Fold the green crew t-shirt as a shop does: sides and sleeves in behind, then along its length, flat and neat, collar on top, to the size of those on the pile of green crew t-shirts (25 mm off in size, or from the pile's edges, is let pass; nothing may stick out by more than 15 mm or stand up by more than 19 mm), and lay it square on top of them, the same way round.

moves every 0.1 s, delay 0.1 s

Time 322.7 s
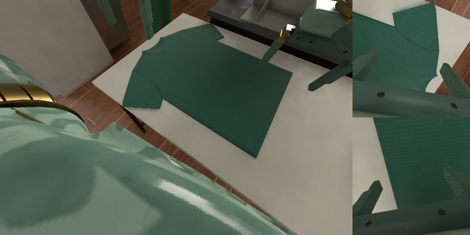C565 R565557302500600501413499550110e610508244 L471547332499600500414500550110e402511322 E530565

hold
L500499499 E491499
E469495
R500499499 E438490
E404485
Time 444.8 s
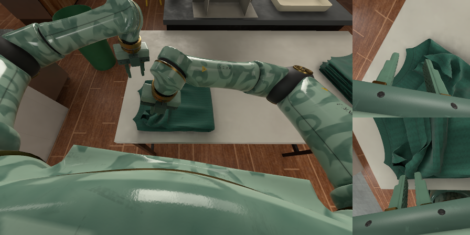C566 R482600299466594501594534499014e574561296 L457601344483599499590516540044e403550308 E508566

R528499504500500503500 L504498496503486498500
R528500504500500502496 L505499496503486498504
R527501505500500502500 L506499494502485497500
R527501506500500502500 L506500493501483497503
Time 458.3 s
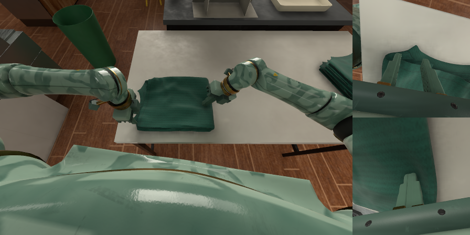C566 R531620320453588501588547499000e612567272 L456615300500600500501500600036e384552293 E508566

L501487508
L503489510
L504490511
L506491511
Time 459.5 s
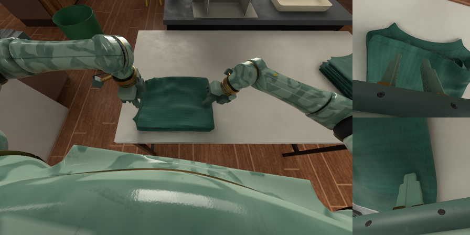C566 R531620320453588501588547499000e612567271 L463606313500600500501500600036e392547301 E508566

hold
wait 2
L503499503
L507499507
L509500510
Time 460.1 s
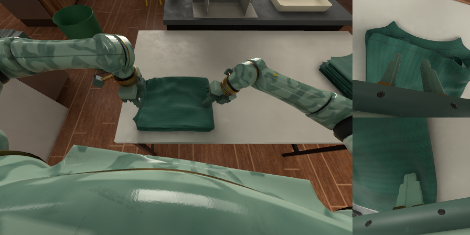C566 R531620320453588501588547499000e612567272 L464606314500600500501500600036e393547302 E508566

L510500511
L511499512
L512499512
L513500513
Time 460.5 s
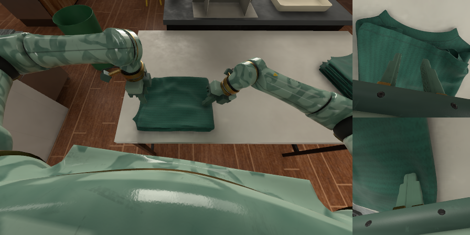C566 R531620320453588501588547499000e612567272 L469606319500600500501500600036e398548305 E508566

L514500513
L515500514
L516500514
L516500515
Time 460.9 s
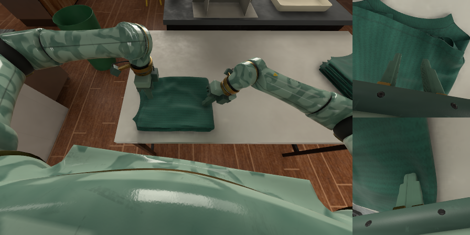C566 R531620320453588501588547499000e612567272 L475606325500600500501500600036e405548309 E508566

L517499516
L518499516
L519500516
L520501517
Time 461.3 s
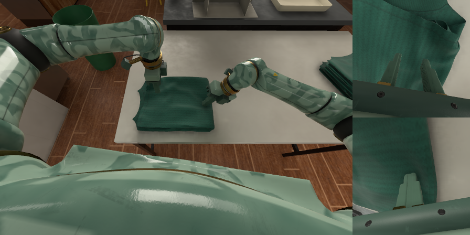C566 R531620320453588501588547499000e612567272 L483606332500600500501500600036e413548313 E508566

L521502518
L524504518
L525507518
L522510516
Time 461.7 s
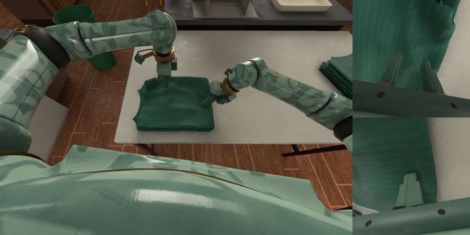C566 R531620320453588501588547499000e612567272 L494609341500600500501500600036e425550316 E508566

L515514513
L504521508
L494526504
L486520502
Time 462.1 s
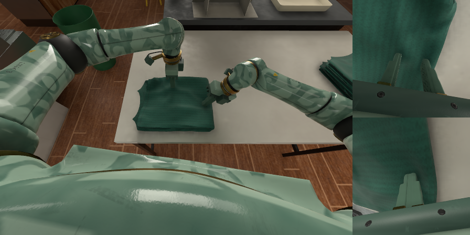C566 R531620320453588501588547499000e612567272 L495617344500600500501500600036e429555315 E508566

L480509501
L474503500
L469501500
L466501500
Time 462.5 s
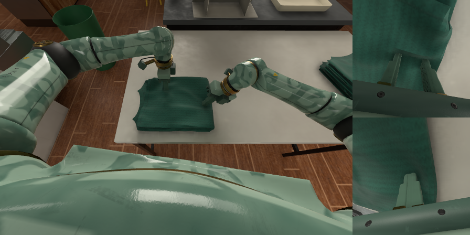C566 R531620320453588501588547499000e612567271 L485619344500600500501500600036e420556313 E508566

L466501500
L467501499
L468500499
L469500500
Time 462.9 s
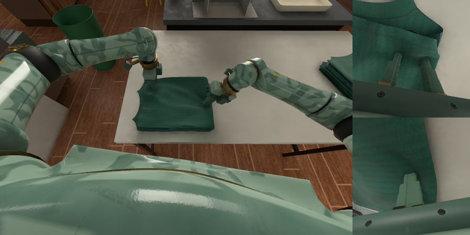C566 R531620320453588501588547499000e612567272 L471620344500600500501500600036e408556309 E508566

L471500500
L474500500
L477498499
L482491498
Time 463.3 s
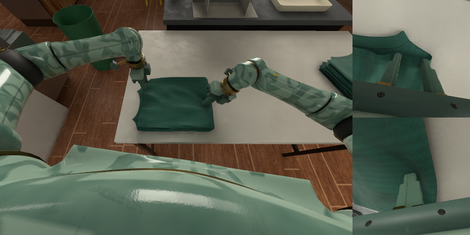C566 R531620320453588501588547499000e612567271 L460619344500600500501500600036e400555304 E508566

L486483497
L493480497
L500481497
L505484496
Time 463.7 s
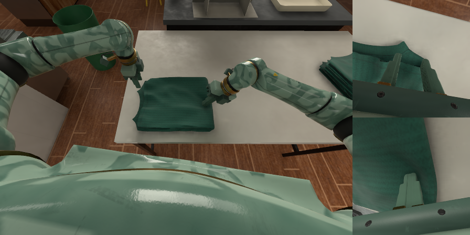C566 R531620320453588501588547499000e612567271 L457611343500600500501500600036e396551303 E508566

L508486496
L511487496
L513488496
L515489496
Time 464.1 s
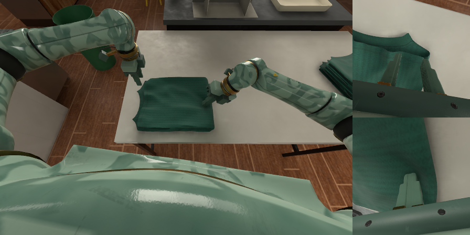C566 R531620320453588501588547499000e612567272 L461607342500600500501500600036e398548305 E508566

L516490496
L517491496
L516493497
L510495498
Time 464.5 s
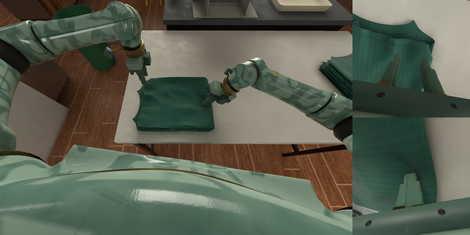C566 R531620320453588501588547499000e612567272 L467603340500600500501500600036e402546308 E508566

hold
hold
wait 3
R500498500500500499500 L499498498500501500503
R501496500500500498510 L497497497500503500504
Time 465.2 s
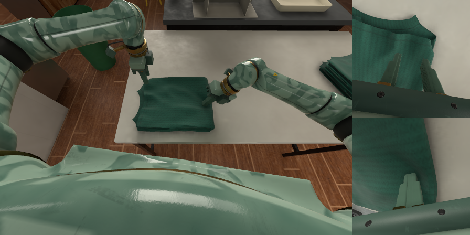C566 R531620320453588501588547499000e612567272 L468603340500600500501500600036e403546308 E508566

R500494500500500498506 L495495496500505500500
R500494500500500499497 L494495495500505500503
R500493500500500499500 L494494495500506500500
R501492500500500498504 L494494495500506500503
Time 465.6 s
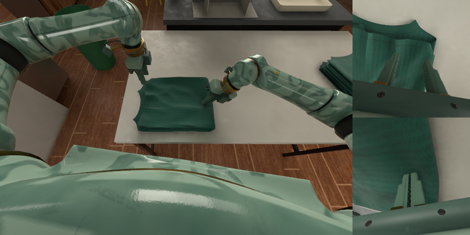C566 R531617320455589501589545499004e612566273 L466601338500600500508500600043e400545307 E508566

R500491500500500498500 L494493494501507500500
R500491500500500498503 L493494493500507500503
R500491500500500498500 L493494493500507500500
R500492500500500498505 L492494493500508500500
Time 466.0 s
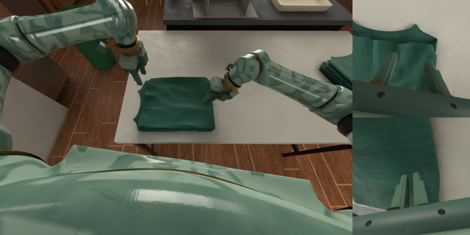C566 R532614320458591501591542499009e612563274 L463598336500600500518500598049e397544305 E508566

R499493500500500497500 L492494493501510498500
R499493501500500497507 L492495493501511497505
R498492502500501496500 L492495492502512495500
R498493502499502496509 L492495492502514493500
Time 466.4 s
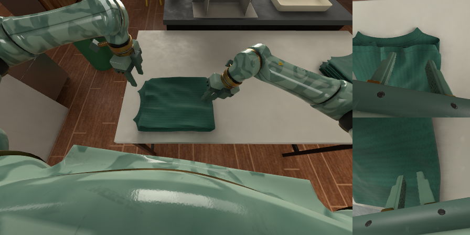C566 R531611321461592501592539499021e611561277 L460596333503600501532498595054e392544301 E508566

R497493503499501496500 L491495491503515492500
R496493504500501495508 L491495491503515491505
R495493505500501495500 L491495492503516491500
R493493506500502495508 L491495492503516491500
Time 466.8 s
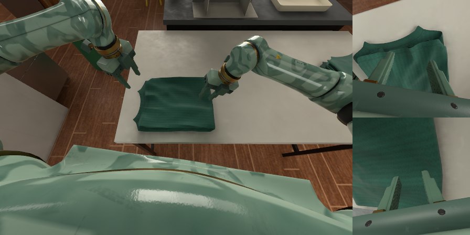C566 R530608322468595501595532496038e608558281 L456594330516599503551489585059e383546293 E508566

R492493507500502495500 L491495491503516491500
R491493508500501495509 L491495491503517491505
R490493509500501496500 L491495491503517492500
R489494510499502496508 L492495491503516492500
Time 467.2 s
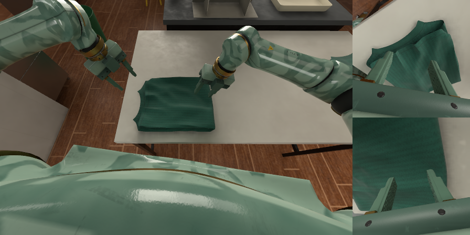C566 R526605326475597501597525494055e602554287 L452592326531595501570476567064e376546284 E508566

R488494511499502495500 L492495491503516491500
R487494511500501495508 L492496492502516491505
R486495511500501495500 L492496492502516491500
R486495512500501496507 L493496492503516492500
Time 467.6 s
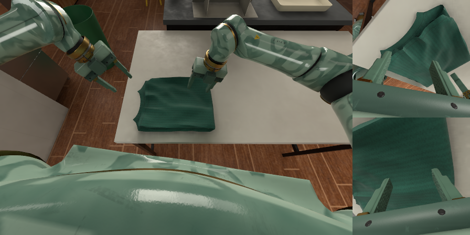C566 R520603331482598500598518492071e593551293 L449590322543590496580464549069e371545276 E508566

R485495513500501496500 L493497492503516492500
R485495514500501496507 L493497492503515492504
R485496513500502496500 L493497492502514492500
R485497513501502496507 L493497492502514492500
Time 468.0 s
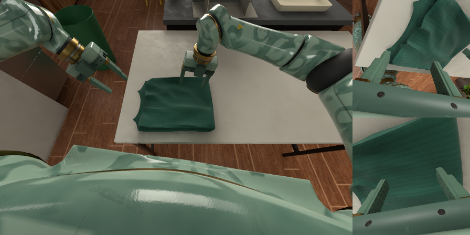C566 R515601336487599500599513490085e582547297 L446589319551585490583454531073e369543271 E508566

R484497513501501496500 L494498493503514493500
R484497513500501496506 L494498493503513493504
R485497513500501496500 L495499493502512494500
R486498512500501497505 L495499494502511494500
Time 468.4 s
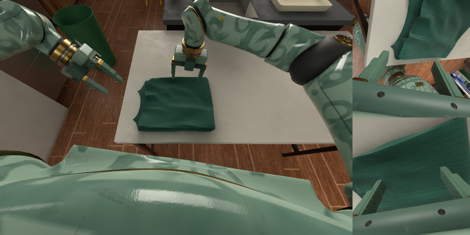C566 R507600342494600500599506488098e571544300 L443588316558579481582443511077e368543269 E508566

R486498512500501497500 L496499494502510494500
R487499511500501497504 L496499495501510495500
R487499510 L496499495501509495500
R489499509501501498503 L497499495502508495503
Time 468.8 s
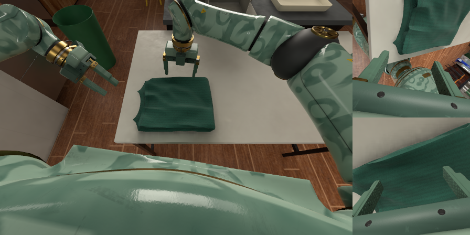C566 R502600346498600499599502487107e559542301 L442588315561576475578437499077e368543268 E508566

R490499509501501498500 L498499495502507496500
R491499507500500498500 L498499496501507497500
R494499504500500499500
hold
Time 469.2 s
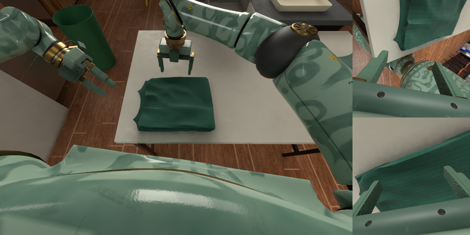C566 R498600350501600499599499486110e551541301 L441588313562572470573433490080e368543268 E508566

L500500499
hold
hold
hold
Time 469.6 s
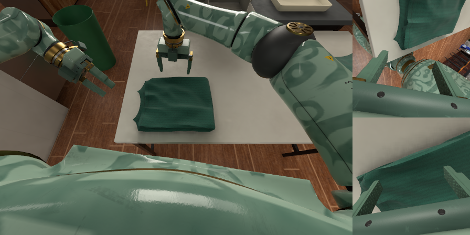C566 R498600350500600500599499486110e551541301 L441588313562572470574433490080e368543268 E508566

B497498502
B488491508
B475482517
B465474525
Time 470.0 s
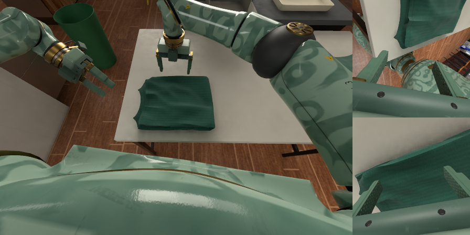C566 R498600350501600499599499486110e551541302 L441588313562572470574433490080e367543271 E508566

R501497497 B458469529
B458468529
B462472526
B470478521
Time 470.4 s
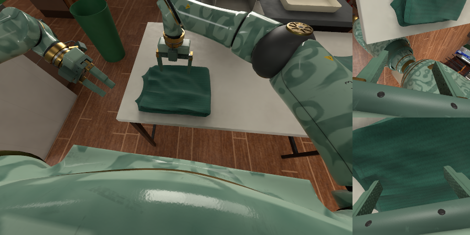C566 R497600350500600500599500486110e551541302 L440588313562573470574433490080e367543269 E508566

B481486513
hold
hold
hold
